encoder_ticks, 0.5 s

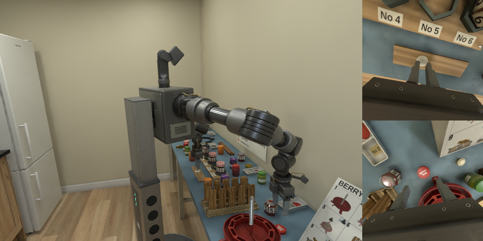R joints 97 93 -125 109 -64 -9 -51, 278 -591 114, -1 1 -100, -43 -90 0, 68. L joints 76 -2 -123 118 -67 -27 11, 287 56 47, 0 0 -100, -31 -95 0, 16. Torso joints 819. Base. Camera -448 -1095 692, 46 86 -22, 87 -49 -5
3149,3105,628,3286,1323,1951,1472,68,2916,2024,652,3394,1282,1740,2174,16,819,0,0,2048

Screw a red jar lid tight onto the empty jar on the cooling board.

2932,3018,634,3191,1546,1950,1449,68,2916,2024,651,3394,1282,1740,2175,16,819,0,0,2048
